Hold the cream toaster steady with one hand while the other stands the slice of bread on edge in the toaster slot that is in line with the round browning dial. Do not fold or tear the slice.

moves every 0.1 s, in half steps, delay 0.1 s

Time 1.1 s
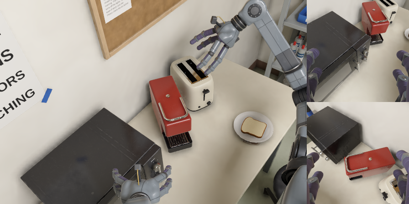C549 R529696476427567490494509599151t522413676i522587676m478587676r478413676e635730439 L470719357494567574600505504151t522588676i522412676m478412676r478588676e480752236

hold
Rt500498499i500503499m500503499r500497499
Rt500490494i500510495m500510495r500490495
Rt500481487i500520489m500520489r500480489
Rt500477483i500524485m500524485r500476485
Rt500482486i500520487m500520487r500480487
Rt500489492i500511492m500511492r500489492
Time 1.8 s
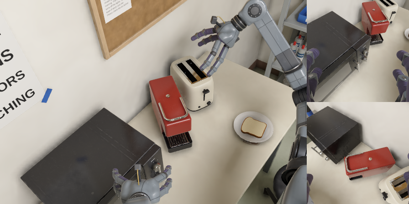C549 R529696477427567490494509599151t522391661i522608664m478608664r478392664e635730439 L470719357494567574600505504151t522588676i522412676m478412676r478588676e479752236

Rt500497497
hold
Rt500505503
R501504501500502500500t500508507i500494503m500494503r500506503
R501508507499506499500t500507506
R502518514499512496500i500494502m500494502r500506502
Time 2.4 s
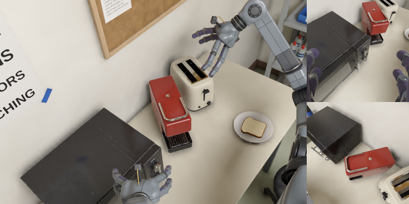C549 R530697477427567490495509599151t522389659i522614660m478614660r478386660e635730439 L470719357494567574600505504151t522588676i522412676m478412676r478588676e479752236

R505530523500520494500t500502502i500495503m500495503r500505503
R506540530500526494500t500502501
R507546534499530493500t500508504i500489506m500489506r500511506
R507550537498532491500t500503501i500495502m500495502r500505502
R507550540498534491500t500498499i500501499m500501499r500499499
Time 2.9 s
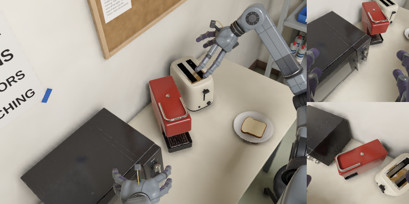C549 R531706484429571504515510598151t522396664i522605665m478605665r478395665e636735437 L470719357494567574600505504151t522588676i522412676m478412676r478588676e479752236

R507550540499534490500
R507550537499534490500
R507550537499534490500
R505550538499532490500
R505550538499532493500
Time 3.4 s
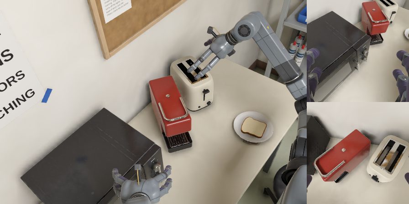C549 R533720496440577524547509588151t522394663i522605664m478605664r478395664e638739434 L470719357494567574600505504151t522588676i522412676m478412676r478588676e479752236

R507550540499534493500
R507550540499534490500
R504550540499534490500
R505552538499532490500
R505552538499532493500
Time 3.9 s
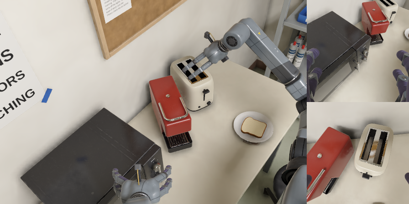C549 R535735508457582539572506569151t522394663i522606664m478606664r478394664e639737434 L470719357494567574600505504151t522588676i522412676m478412676r478588676e479752236

R504546537499530493500
R505540533499528493500
R503530524500522494500
R501520516500514497500
R501508507
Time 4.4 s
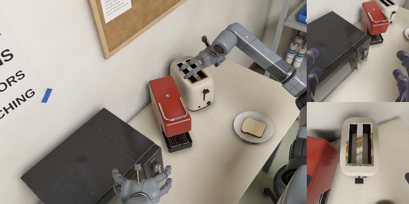C549 R537747517475585547588501547151t522394663i522606664m478606664r478394664e639731437 L470719357494567574600505504151t522588676i522412676m478412676r478588676e479752236

R501502501501502499500
hold
hold
hold
hold
R499508501
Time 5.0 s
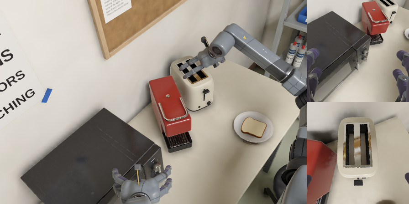C549 R537748518477585548590500544151t522394663i522606664m478606664r478394664e638730437 L470719357494567574600505504151t522588676i522412676m478412676r478588676e479752236

R497520506
R495540510
R494554514499498501500
R492568515
R491574519
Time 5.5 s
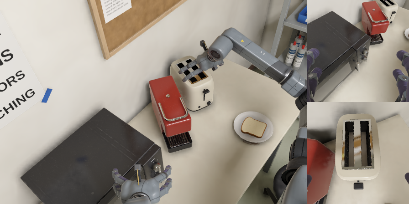C549 R536756520477585547590500544151t522394663i522606664m478606664r478394664e638732437 L470719357494567574600505504151t522588676i522412676m478412676r478588676e479752236

R491572519
R489562521
R489552521
R489544521
R491536517
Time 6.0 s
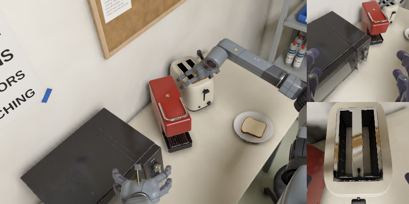C549 R533775526476585547590500545151t522394663i522606664m478606664r478394664e637732437 L470719357494567574600505504151t522588676i522412676m478412676r478588676e479752236

R492528515t500504503i500496503m500496503r500504503
R494520511t500505504i500495504m500495504r500505504
R495512507
Rt500503503i500495504m500495504r500505504
Rt500503503i500495504m500499500r500501500
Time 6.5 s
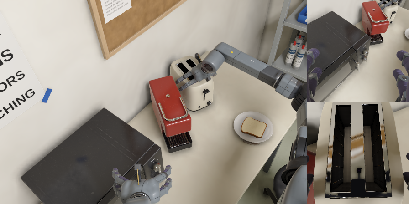C549 R531782530476585547590500545151t522398667i522602667m478603667r478398667e634731439 L470719357494567574600505504151t522588676i522412676m478412676r478588676e479752236

Rt500504503i500495504m500500499r500501500
Rt500505503i500494504
Rt500505503i500493504
Ri500493504m500501500r500499500
Rt500503502i500498501m500501500
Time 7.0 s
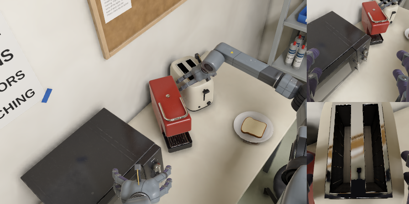C549 R531782530476585547589500545151t522404671i522594673m478603666r478398666e634732439 L470719357494567574600505504151t522588676i522412676m478412676r478588676e479752236

Rt500503501
Rt500503501r500501500
Rt500502501
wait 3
Ri500490504m500492504r500506503
Rt500512503i500473508m500477509r500522509
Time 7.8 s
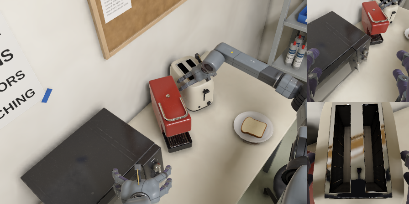C549 R531782530476585547589500545151t522409674i522593673m478604666r478397666e634732439 L470719357494567574600505504151t522588676i522412676m478412676r478588676e479752236

Rt500523506i500457509m500462512r500537512
Rt500526506i500454508m500462511r500539511
Rm500468509
R499502501t500526505i500456507r500534510
Rr500532509
Rt500524505m500471508
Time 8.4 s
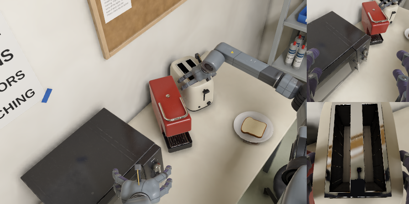C549 R531782530476585547589500545151t522412674i522587675m478592669r478407669e634731439 L470719357494567574600505504151t522588676i522412676m478412676r478588676e479752236

hold
R499500501
R497498500t499525506m500473509r500530510
R500494497
R500490492500502500500
R505486479
R509484465501504501500
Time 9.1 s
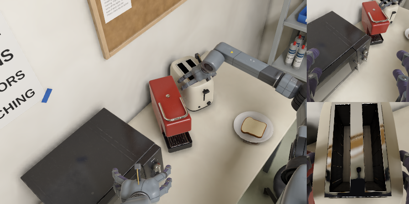C549 R532782529477585547590500544151t522412674i522587675m478591670r478407669e635731439 L470720358494567574600505504151t522588676i522412676m478412676r478588676e479752236

R514482450501506501500t499526506m500475508r500529509
R516482437500506500500
R518486427500506500500t499526506i500455507m500479506r500526507
R519492420500508500500
R522496418499508499500t498526506i500453508r500524506
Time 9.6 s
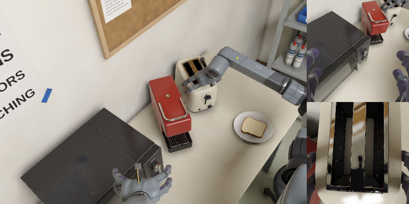C549 R537779517480584550593500537151t523413675i522589674m478588671r478411672e641737433 L470719358494567574600505504151t522588676i522412676m478412676r478588676e479752236

R522500418496506498500
R522502418496506498500
R525504421496508498500
R526504425499508499500i501452508m501481505r501522505
R526504430499508499500 L503498497
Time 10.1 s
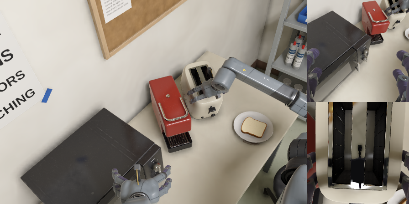C549 R543778498484584551596501529151t523413675i522589674m478587672r478411672e649745424 L470720358494567574600505504151t522588676i522412676m478412676r478588676e480752236

R524510440496506498500i501451508m501482505r501522505
R522514453496506498500
R517518465496506498500i501451508m501484505r501520505
R511520476496506498500
R508520488t498529507i501452508m501486504r501519505
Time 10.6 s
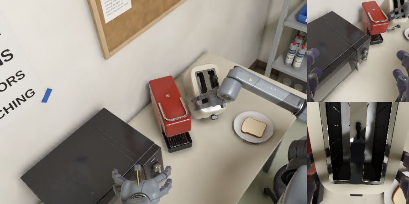C549 R547779486485584553597501526151t523411674i522587675m478585673r478413672e654749417 L470719357494567574600505504151t522588676i522412676m478412676r478588676e480752236

R506522495i501452507m501486503r501518504
R507522499i501451507m501486503r501517504
R507522499t499521506i501463508m501490503r501513504
Rt500508502i500488504m500497501r500504501
Rt500499500i500501500m500501500r500499500
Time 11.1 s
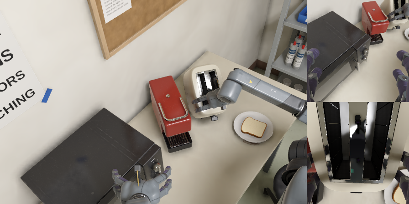C549 R547779484486584553597500525151t523410674i522587675m478585673r478413672e655749416 L470719357494567574600505504151t522588676i522412676m478412676r478588676e480752236

R506516503t500499501i500503500m500503500r500498500
Rt500499500i500504499m500505499r500496499
Rt500499500i500504499m500505500r500495500 L501498501
Rt499491494i500510494m500512495r500488496
Rt499484489i500517488m500517490r500483491
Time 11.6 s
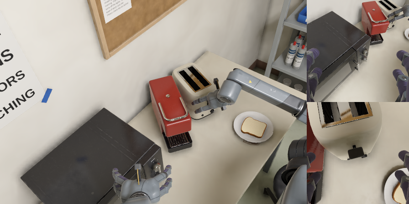C549 R548782484487585551597500524151t523406672i522592674m478590673r478408672e655749416 L470719358494567574600505504151t522588676i522412676m478412676r478588676e479752236

Rt499488492i500512491m500514491r500487492
Rt500496497m500508495r500493495
Rr500499499
Rt500502501
hold
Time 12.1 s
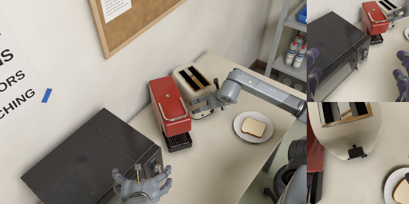C549 R548782484487585551597500524151t523394664i522605664m478606664r478394664e655749416 L470719357494567574600505504151t522588676i522412676m478412676r478588676e479752236

Rm500499500
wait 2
R497498506496498498500t500501501i500499501m500499501r500502501
R495496513494496497500t500507503i500490505m500491505r500511505
R492492524489490497500t500503503i500497503m500498503r500504503
R487490533483486494500t500505502i500493503m500493503r500507503
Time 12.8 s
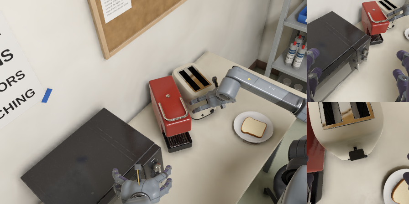C549 R547781486487587548596500527151t522399666i522601667m478601667r478400667e654748418 L470719357494567574600505504151t522588676i522412676m478412676r478588676e479752236

R482486543479484492500t500512505i500481507m500481507r500519507 L500500500
R479484549476482492500t500499500i500500501m500499501r500499500
R479486551479484492500t500501501i500496502m500496503r500502502
R478490553485488495500t500495499i500509497m500509497r500490497e458452546
R473496554490490498500
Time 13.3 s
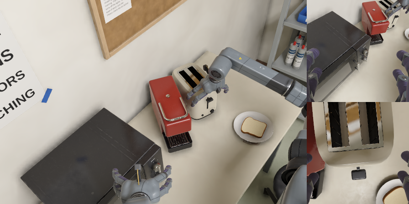C549 R542778498489595528591499541151t522403669i522593671m478594671r478406670e644737431 L470719357494567574600505504151t522588676i522412676m478412676r478588676e479752236

R473502554493494498500
R475504547
R477502540499498501500i500501500
R481504536e478424523
R494502532500498500500e486406518
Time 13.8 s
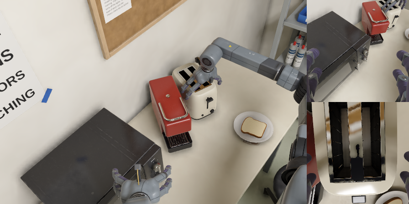C549 R536779511489597522589500545151t522401669i522599669m478599669r478401669e635721441 L470719357494567574600505504151t522588676i522412676m478412676r478588676e480752236

R497502524e485410513
R485504513e477430510
R482504513e470448508
R484508512499498501500r500501501e473460506
R486506518
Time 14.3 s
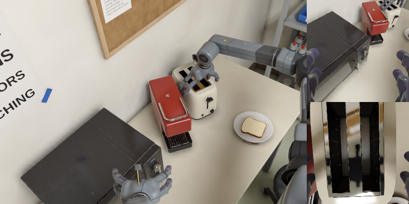C549 R534779517490597522589499545151t522401669i522599669m478599669r478400668e628699445 L470719357494567574600505504151t522588676i522412676m478412676r478588676e479752236

R489510524
R487512525
R489512521500500500500
R492512515t500506504i500495504m500497503r500502501
R497508511
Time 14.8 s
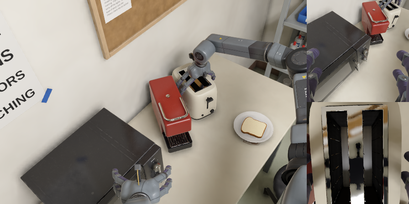C549 R530782523489597521589500546151t522401669i522599669m478599669r478399668e619691446 L470719357494567574600505504151t522588676i522412676m478412676r478588676e479752236

R500506506i500494504m500495503
R500504503t500499499i500492504m500499500
R500504500500500500500t500502500m500493503r500506503
R499504501t500513504i500478507m500478508r500522508
Rt500524507i500463509m500462511r500538511
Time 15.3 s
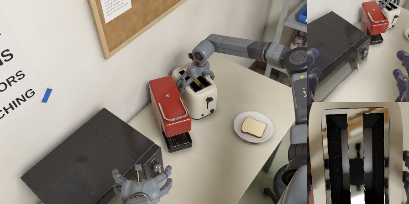C549 R530783523489597522589500546151t522405672i522593673m478597670r478400668e617690446 L470719357494567574600505504151t522588676i522412676m478412676r478588676e479752236

Rt500528507i500454508m500455510r500546511
Rr500542511
Ri500460507
Rm500462509
Rm500463509
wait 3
R497504500
R499502499
R502500496
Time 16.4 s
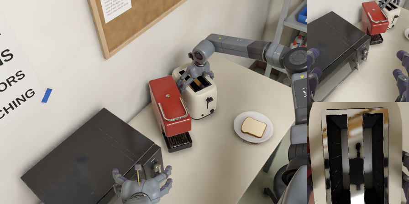C549 R530782524489597521589500546151t523410672i522586674m478589672r478407670e617690446 L470719357494567574600505504151t522588676i522412676m478412676r478588676e479752236

R503496492500502500500
R508494482500504500500
R514492471500506500500t499527507i500462507m500464509r500538510
R517494463500506500500
R519498458501508499500
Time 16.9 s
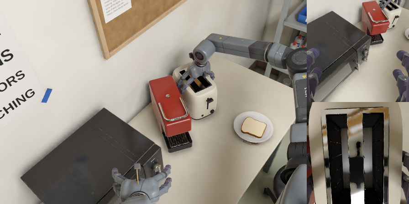C549 R531781522489597521590500544151t523410673i522586674m478589672r478408671e621692446 L470720358494567574600505504151t522588676i522412676m478412676r478588676e479752236

R520506460500508497500
R519512464499508499500t499525507i500458508m500460509r500538509
R513516469
R510520475497504497500
hold
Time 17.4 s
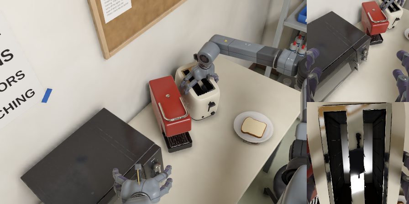C549 R534778516489597524592501540151t523410673i522587674m478588673r478411672e630701444 L470719357494567574600505504151t522588676i522412676m478412676r478588676e479752236

R505522482
hold
hold
R501520486
R501518489494500497500
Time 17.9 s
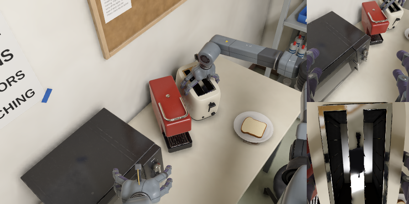C549 R535778515489597523592501538151t523410673i522587674m478588673r478411672e631704444 L471719357494567574600505504151t522588676i522412676m478412676r478588676e479752236

R499514493493500495500
R496510498492500494500
R494504503490498495500 L499500499
R493498504492498497500
R491492505492498497500
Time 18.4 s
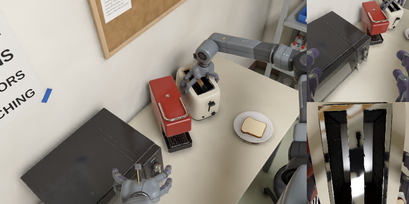C549 R535779517492598518593500538151t523411673i522587674m478588673r478411672e624693445 L470719358494567574600505504151t522588676i522412676m478412676r478588676e479752236

R490488507492498497500
R488484508493498495500
R488480508494498497500
R488478505496500498500
R491476505499500501500
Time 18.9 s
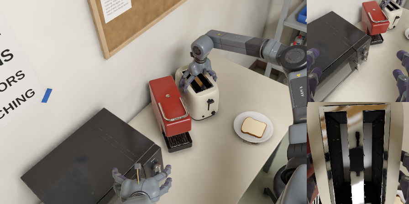C549 R533780520497600509592499539151t522410673i522586675m478586674r478411672e613688446 L470719358494567574600505504151t522588676i522412676m478412676r478588676e479752236

hold
hold
hold
hold
R500480494
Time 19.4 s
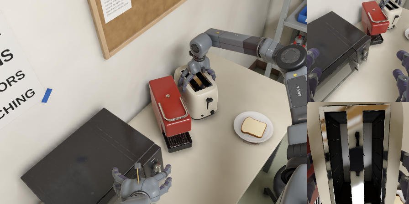C549 R532780522497600508592500539151t522410673i522586675m478586674r478411672e611687447 L470719358494567574600505504151t522588676i522412676m478412676r478588676e479752236

R502480493
R505480487
R508470479501502501500
R513470469501504501500
R517474463501506501500
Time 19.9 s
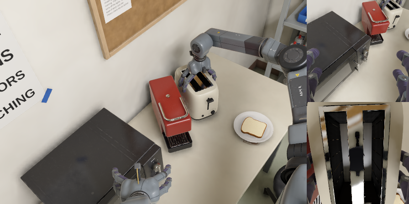C549 R533778520496600508592500538151t522410673i522586675m478586674r478411672e614687446 L470720358494567574600505504151t522588676i522412676m478412676r478588676e479752236

R523482454500508500500
R524484449500508500500
R519484453500506500500e556560493
R518484457500504500500e546586494
R515484457500504500500e539608489
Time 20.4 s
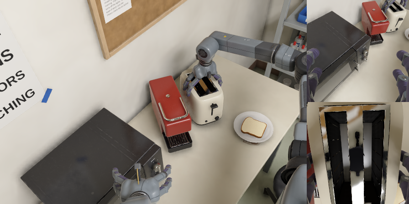C549 R539777509497600508595500532151t522410673i522586675m478586674r478411672e628697444 L470719358494567574600505504151t522588676i522412676m478412676r478588676e479752236

R515484451501506501500e531616483
R521482451501508501500
R523484454501508499500
R522486459501506499500
R517490465500504500500
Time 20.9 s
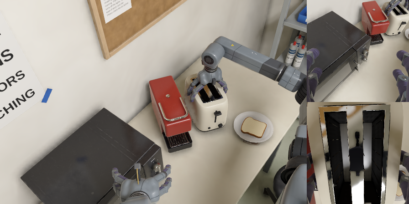C549 R543777498497600509597501526151t522410673i522586675m478586674r478411672e637724440 L470720358494567574600505504151t522588676i522412676m478412676r478588676e479752236

R511494474
R506498483501502499500
R502500490
R500498494
R500496494
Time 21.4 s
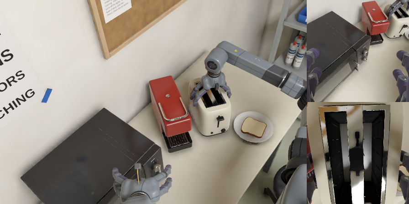C549 R546779493498600509597500523151t522410673i522586675m478586674r478411672e640730436 L470720358494567574600505504151t522588676i522412676m478412676r478588676e479752236

R502492496
R501504499t500517505i500471506m500473506r500526507
Rt500505502i500492503m500492503r500507503
Rt500499500i500501500m500501500r500499500
Rt500499500i500502500m500502500r500499500
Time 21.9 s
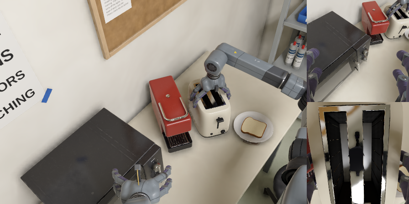C549 R546780492498600510597499523151t522409673i522586675m478587674r478409672e640730436 L470719357494567574600505504151t522588676i522412676m478412676r478588676e480752236

R504502502499500501500t500498500i500503500m500503501r500499501
Rt500498499i500504499m500504500r500497501
Rt500492494i500511494m500511494r500491496
Rt500489492i500511493m500511493r500491494
Rt500493495m500508495
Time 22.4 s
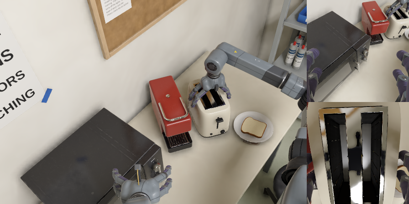C549 R546780492498600510597500523151t522403670i522593673m478593673r478402670e640730436 L470719357494567574600505504151t522588676i522412676m478412676r478588676e480752236

Rt500500501m500503498r500499499
Rt500504503i500501499r500502502
R500500497r500503502
hold
hold
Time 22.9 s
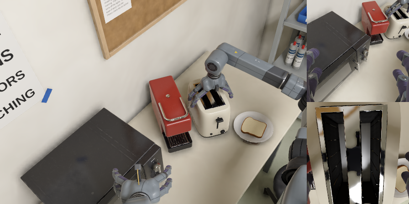C549 R546781492498600509597500523151t522399668i522600668m478601668r478398667e640730436 L470719357494567574600505504151t522588676i522412676m478412676r478588676e479752236

Rr500501500
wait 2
R500492500 L506502503t500495500i500505500m500505500r500495500
R500482500 L510508508503502500500t500488500i500512500m500512500r500488500
R500466500 L519514515504504499500t500489500i500512500m500512500r500488500
R501454499 L526520522504504499500t500491500i500511500m500511500r500489500
R509448498500496500500 L533526527506506497500t500494500i500511500m500511500r500489500
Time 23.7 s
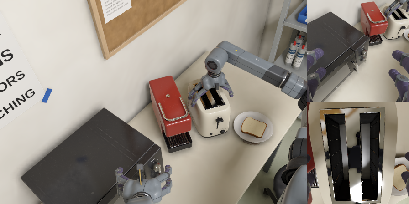C549 R546777492498600509597500523151t522399668i522600668m478601668r478400668e640729437 L473721359495566575600504502134t522577676i522423676m478423676r478577676e480754236

R520450495499492499500t500504503i500496503m500495504r500503503 L537528532509508498500t500495500i500511500m500511500r500489500
R539462489497486500500t500505504i500495504m500494504r500510507 L541530533507508499500t500495500i500511500m500511500r500489500e521532511
R559474484496480498500t500505503i500495503m500493504r500505503 L541530533507506499500t500493500i500511500m500511500r500489500e521532514
R580488481496472498500t500505503i500494504m500493504r500507504 L541530533509506498500t500492500i500511500m500511500r500489500
R590498477497466497500t500504502i500494503 L541528533509508498500t500491500i500512500m500512500r500489500
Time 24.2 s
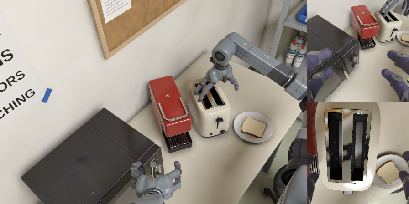C549 R554765490497600508594501533151t522404671i522596671m478596672r478406672e643734434 L483729368501561579600503497109t522567676i522439676m478439676r478561676e485761238

R595502476496466496500 L540530532507508499500t500491500i500512500m500512500r500488500
R595502476496466496500t500501500i500499500r500501500 L538530530507506499500t500491500i500512500m500512500r500488500
R593502475494464497500t500502500i500494502m500494502r500506502e548518449 L538530533509506498500t500491500i500512500m500512500r500488500
R593504475494464497500t500501501i500500501m500499500r500501500e555498450 L538530533509508498500t500491500i500512500m500512500r500488500
R589510479496468496500t500501501i500497502m500496502r500504502e560482451 L538530533507508496500t500489500i500512500m500512500r500488500
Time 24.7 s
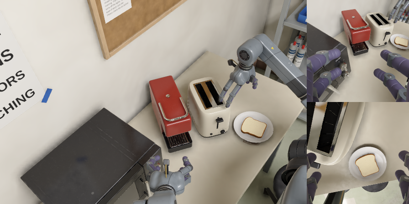C549 R580765484496600503579501562151t522409673i522590674m478590675r478410674e655745419 L494737378507555583600502490076t522553676i522457676m478457676r478543676e491767240

R579518480496470496500i500502500m500503499r500497500e553482452 L540530532506506497500t500488500i500512500m500512500r500488500
R562534485494476497500r500498499e538496455 L538530533507506499500t500488500i500513500m500513500r500487500
R545552487496482498500e523512457 L538532533509508498500t500488500i500512500m500512500r500487500
R529568490499488499500 L538532533509508498500t500487500i500506500m500506500r500494500
R517580492499490499500r500499500 L538530533507506499500t500487500i500505500m500505500r500495500e528524513
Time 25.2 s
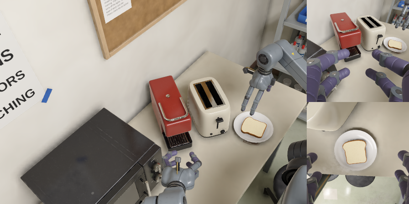C549 R599773478497600499560502580151t522410674i522590675m478590675r478410674e667744405 L505745387515549586599500483040t522535676i522476676m478476676r478525676e497773243

R513584494499492499500 L538530533507506499500t500498499i500503499m500503499r500497499
R513582494500492500500 L538530533509506498500t500497499i500508498m500508498r500492498
R512574495500494500500 L535526530506506497500t500496500i500501500m500501500r500499500
R510562493500494500500e498522477 L530522524504506499500t500496499i500502499m500502499r500498499
R506542495e494526481 L520516517504504499500t500496499i500504499m500504499r500496499
